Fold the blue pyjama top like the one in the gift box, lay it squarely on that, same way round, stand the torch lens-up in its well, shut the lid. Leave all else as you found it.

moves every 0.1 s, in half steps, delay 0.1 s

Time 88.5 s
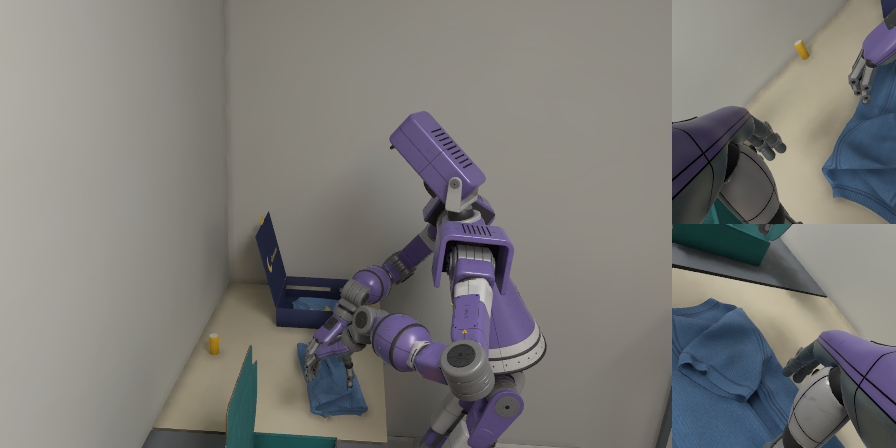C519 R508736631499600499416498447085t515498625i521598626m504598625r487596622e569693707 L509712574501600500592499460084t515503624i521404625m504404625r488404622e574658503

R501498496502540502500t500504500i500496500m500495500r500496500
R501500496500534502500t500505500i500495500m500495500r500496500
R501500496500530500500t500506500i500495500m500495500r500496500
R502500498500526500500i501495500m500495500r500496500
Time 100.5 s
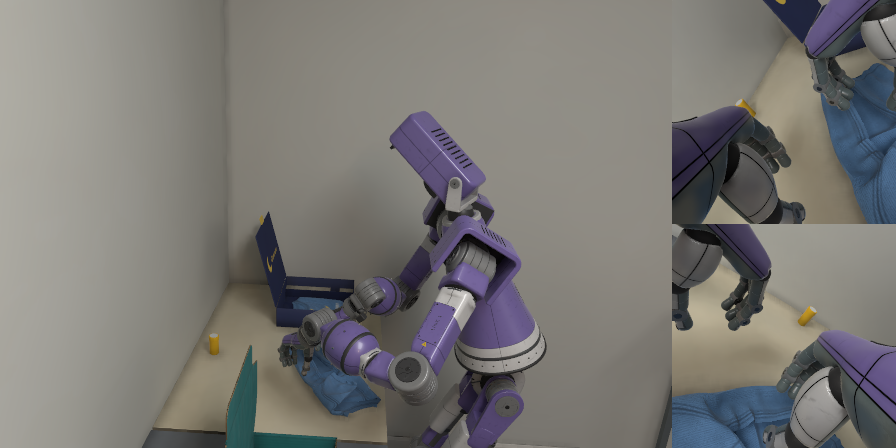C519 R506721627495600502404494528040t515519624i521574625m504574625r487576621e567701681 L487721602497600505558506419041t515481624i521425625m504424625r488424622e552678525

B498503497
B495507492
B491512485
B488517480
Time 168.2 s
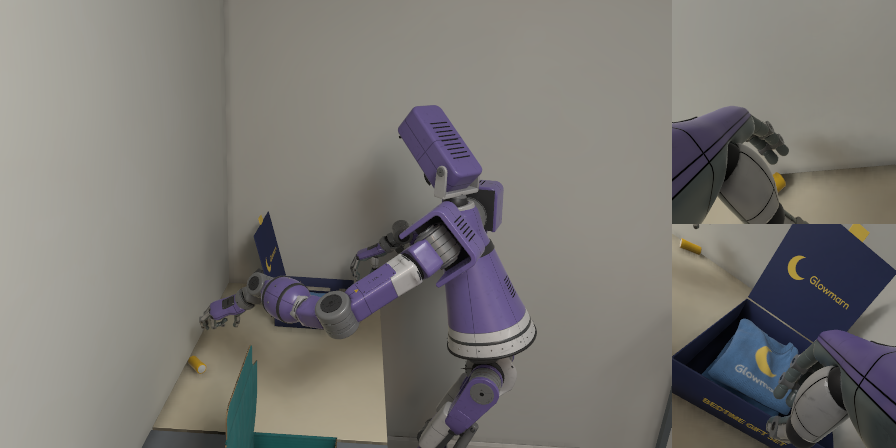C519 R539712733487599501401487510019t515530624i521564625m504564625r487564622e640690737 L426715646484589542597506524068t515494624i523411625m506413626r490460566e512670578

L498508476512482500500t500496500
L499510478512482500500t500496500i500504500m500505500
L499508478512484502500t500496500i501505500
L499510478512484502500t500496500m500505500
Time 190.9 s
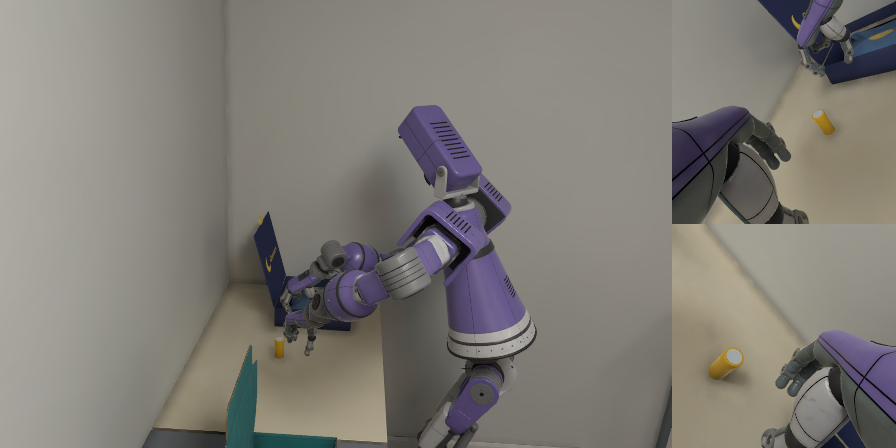C519 R482715672498598518401500487044t515518624i524576625m506577625r490540566e566686707 L487706605490599511562515423054t515488624i523419625m506419625r490459566e543618534

R472518464e470472488 L501500496
R474518465e472472488
R475516467500498500500e472472486
R477514471e474472486
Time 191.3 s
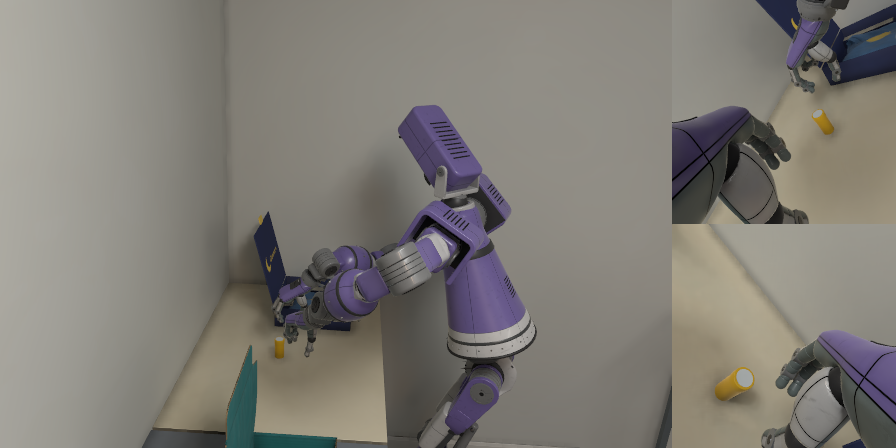C519 R476718664498598519401500486044t515518624i524576625m506577625r490540566e560680704 L487706604490599511561515422054t515488624i523419625m506419625r490459566e543617534

R480512473500498502500e477476485
R482512476e481480483
R484512478e485484482
R487508482e486486486
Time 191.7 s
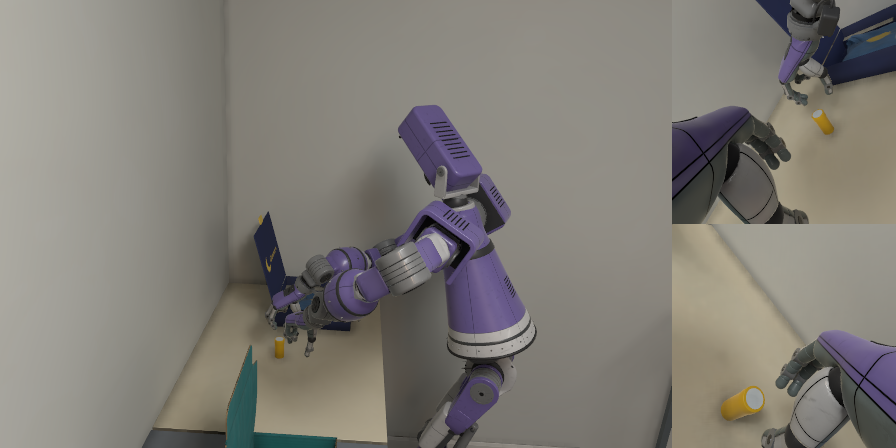C519 R472721659497598519401500485044t515518624i524576625m506577625r490540566e556675701 L487706604491599511561515422054t515488624i523419625m506419625r490459566e543617534

R492506489500500500500e491490491
R495504497
hold
hold
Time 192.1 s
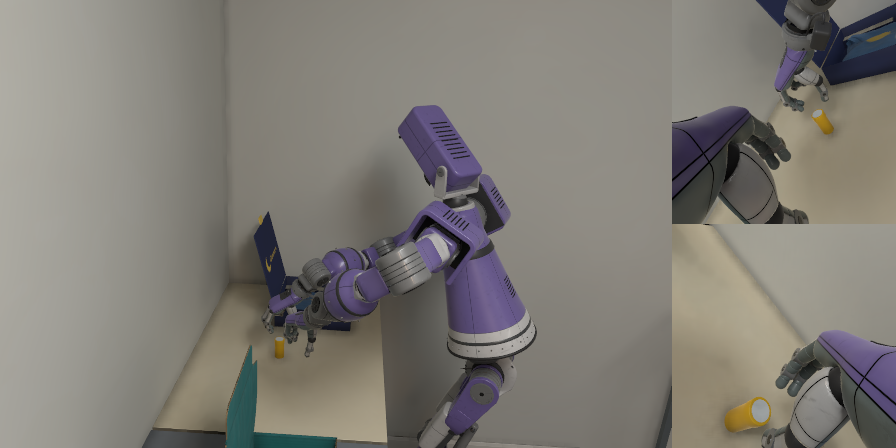C519 R471722657497598520401500485044t515518624i524576625m506577625r490540566e554674699 L487706604491599511561515422054t515488624i523419625m506419625r490459566e543617534

hold
R500504500
R498508498e496494501
R495512497e492490499
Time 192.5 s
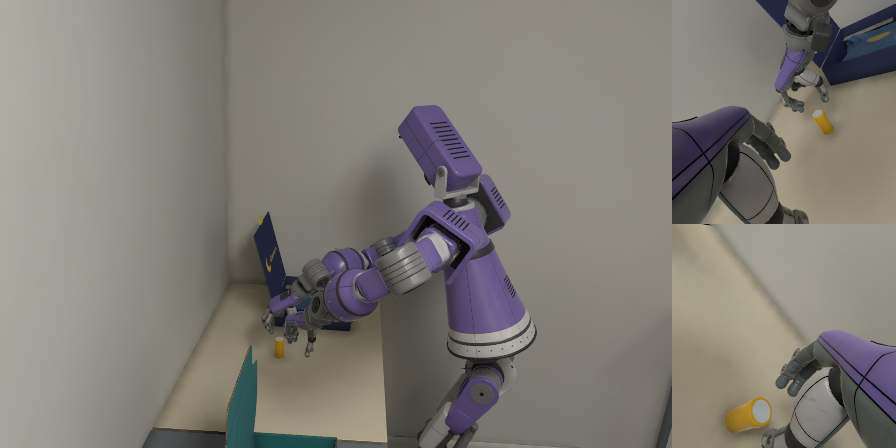C519 R471723657497598519401500485044t515518624i524576625m506577625r490540566e554674699 L487706604491599511561515422054t515488624i523419625m506419625r490459566e543617534

R495514495e492490499
R495516497e495492497
R498516498e495494497
R498516500e498494498
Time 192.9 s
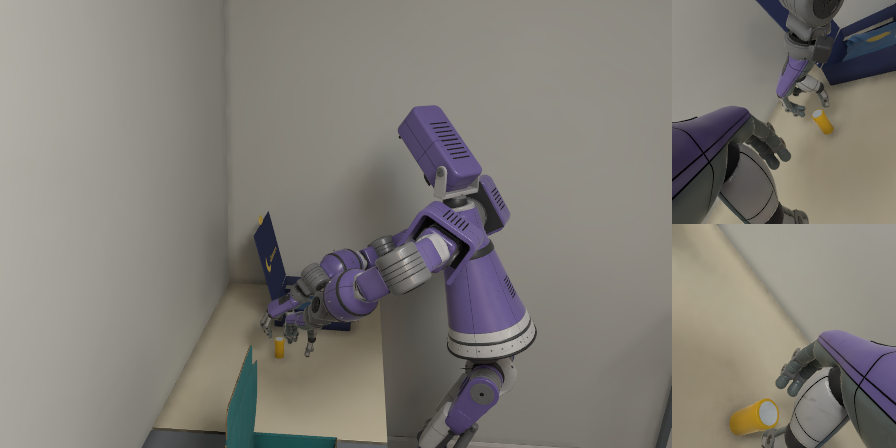C519 R470726656497598519401500485044t515518624i524576625m506577625r490540566e553672699 L487706604490599511561515423054t515488624i523419625m506419625r490459566e543617534

R500518500e498496500
R500518500e496494501
R500518500e498496500
R500518500e498496498
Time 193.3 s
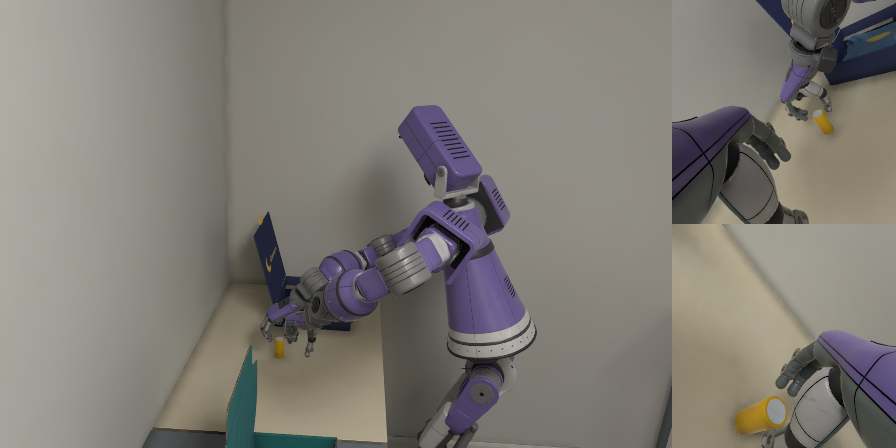C519 R470730656497598520401500485044t515518624i524576625m506577625r490540566e552671699 L487706604491599511561515422054t515488624i523419625m506419625r490459566e543617534

R500518500e497498496
R500518500e499500496
R500516500
R500514500
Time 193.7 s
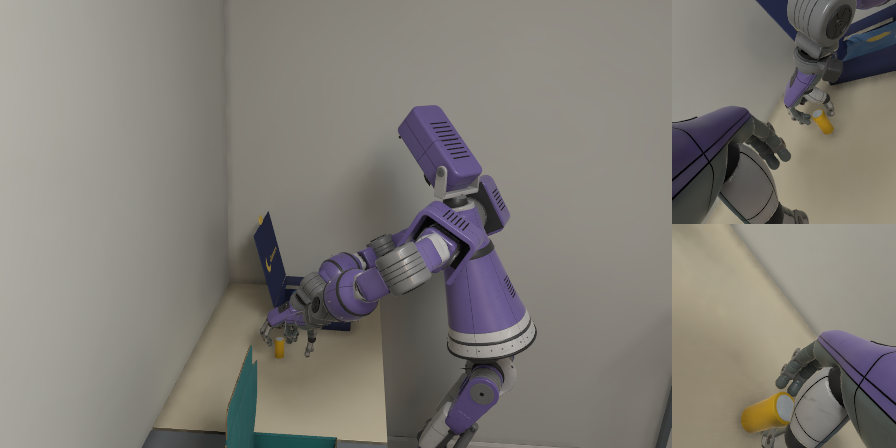C519 R469734656497598519401500485044t515518624i524576625m506577625r490540566e552671698 L487706604491599511561515422054t515488624i523419625m506419625r490459566e543617534

R500512500
R500510500
R500506500
hold
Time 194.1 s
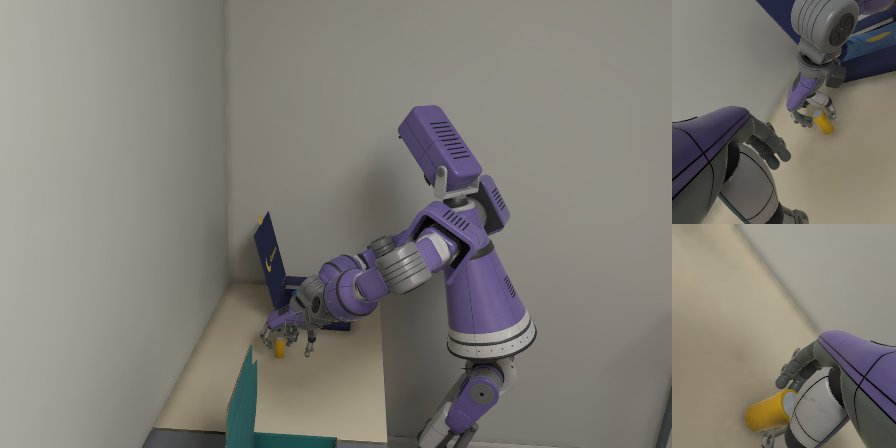C519 R469736656497598519401500485044t515518624i524576625m506577625r490540566e552672697 L487706604491599511561515422054t515488624i523419625m506419625r490459566e543617534

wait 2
Rt500505500i500496500m500495500
hold
Rt500505500i500496500m500495500
Rt500504500i500496500m500495500
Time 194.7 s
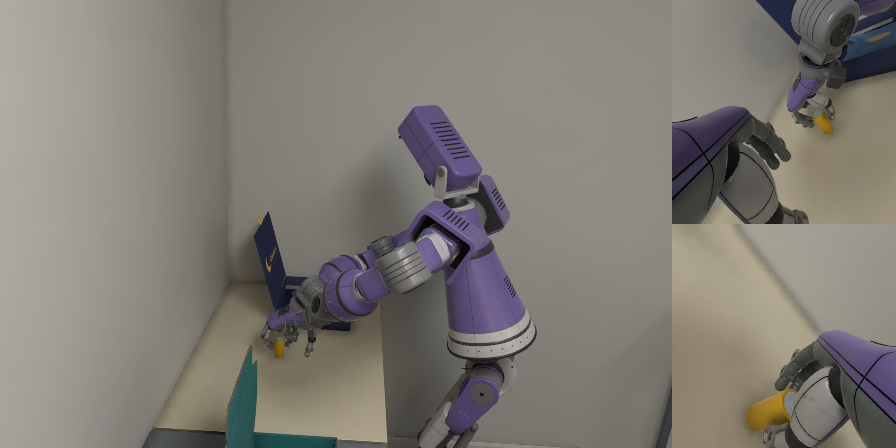C519 R469736656497598519401500485035t515522624i524572625m506572625r490540566e553672697 L487706604491599511561515422054t515488624i523419625m506419625r490459566e543617534

Rt500504500i500496500m500495500
Rt500504500i500496500m500495500
Rt500504500i500496500m500495500
Rt499500500i500496500m501500500
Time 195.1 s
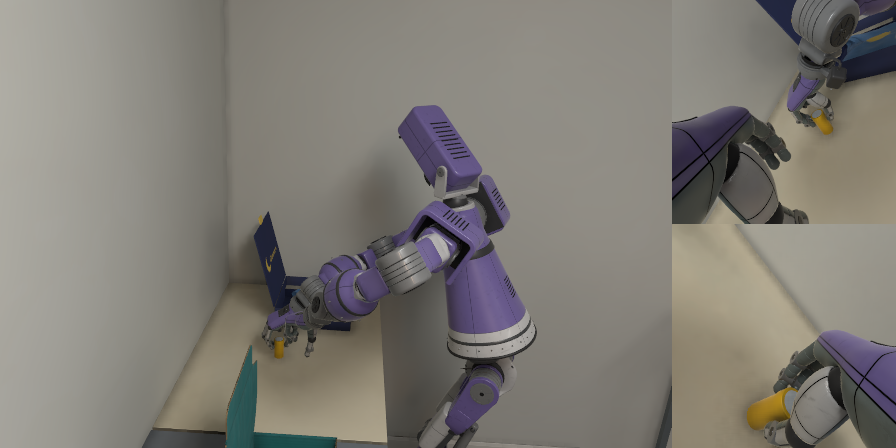C519 R469736656497598519401500485028t515525625i524568625m506567626r490540566e553672697 L487706604491599511561515422054t515488624i523419625m506419625r490459566e543617534

Rt500502499i500501500m500499499
Rt500507499i500499500m500497499r500500499
Rt501510498m500496499r500500497
Ri499497499
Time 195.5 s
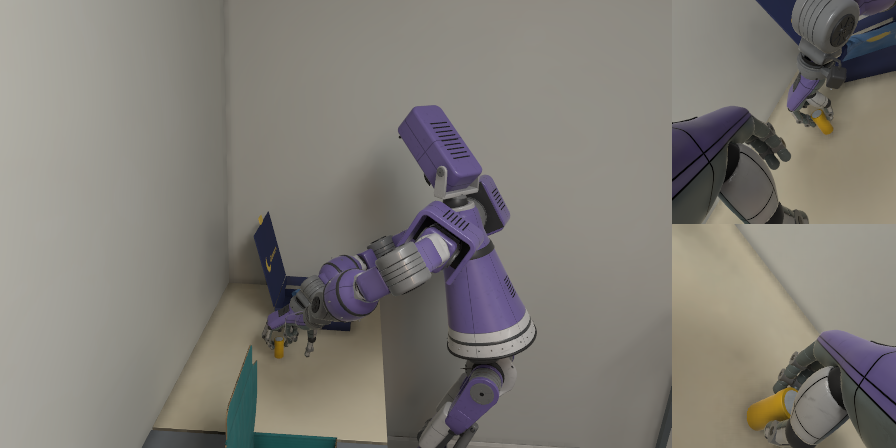C519 R469736656497598519401500485027t515526625i524568625m506567625r490540566e553672697 L487706604491599511561515422054t515488624i523419625m506419625r490459566e543617534

Ri499496499m500495498r500500497
Rr500500497
hold
Rt500508498r500500497
hold
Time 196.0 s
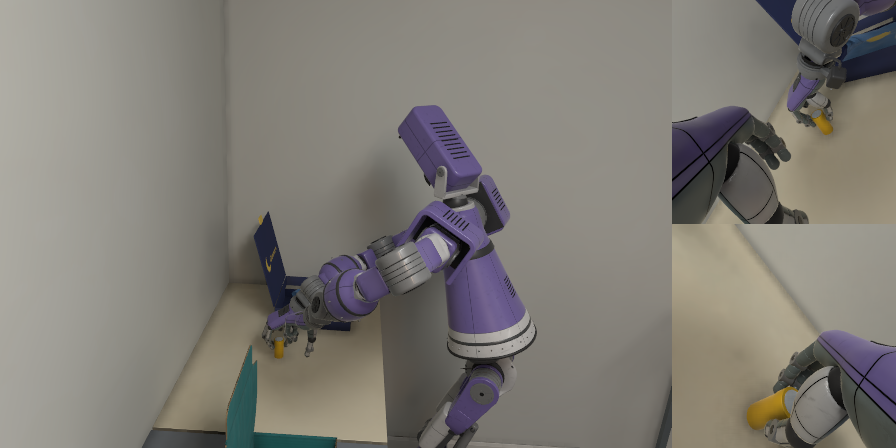C519 R469736656497598519401500485026t516526624i523567625m506567625r490540560e553672697 L487706604491599511561515422054t515488624i523419625m506419625r490459566e543617534

Rt500509498m500495499r500501497
hold
hold
R500498500i500496499r500501498
R500494500
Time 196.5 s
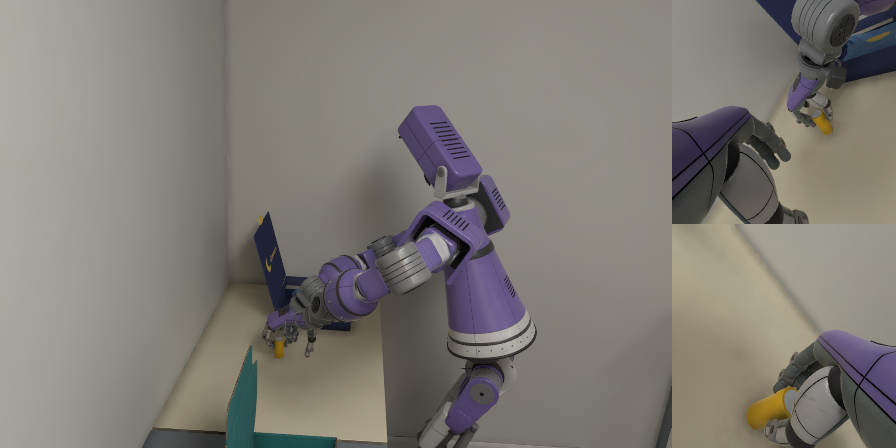C519 R469736656497598519401500485026t515527624i523568625m506567626r490541558e553672697 L487706604491599511561515422054t515488624i523419625m506419625r490459566e543617534

R500490500
R500488500
R500488500
R500488500
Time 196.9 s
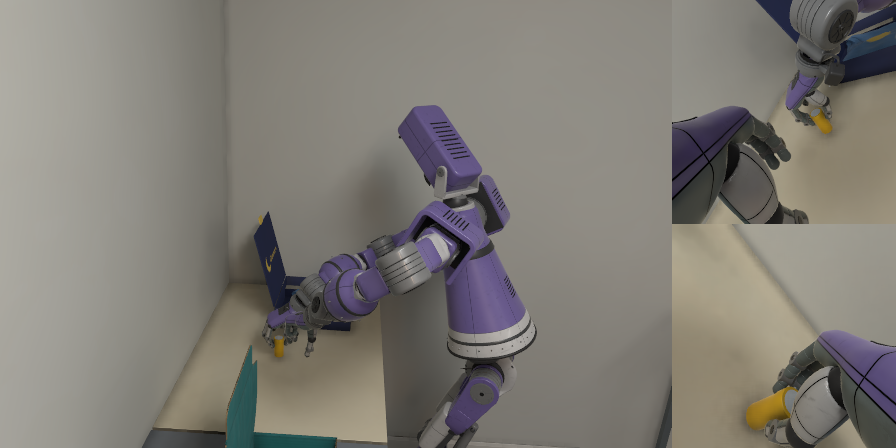C519 R469734656497598519401500485026t515527624i524567625m507567626r490542556e552671698 L487706604491599511561515422054t515488624i523419625m506419625r490459566e543617534

R503488504
R505486507
R508484513
R509484519
